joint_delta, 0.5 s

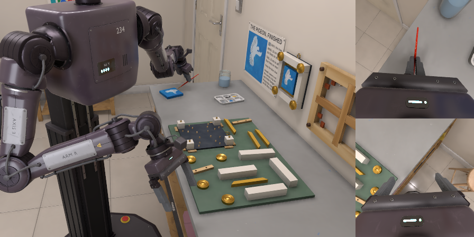R joints 1 24 -37 125 5 -88 39, 440 -95 145, 50 0 -87, 0 -100 0, 110. L joints -12 37 129 50 -22 -65 -25, -116 836 58, 12 46 -88, 97 -25 0, 4. Torso joints 759. Base. Camera 792 -640 725, -49 73 -47, 83 56 1

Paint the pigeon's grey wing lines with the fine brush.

L500502504500498495501502 B500500500
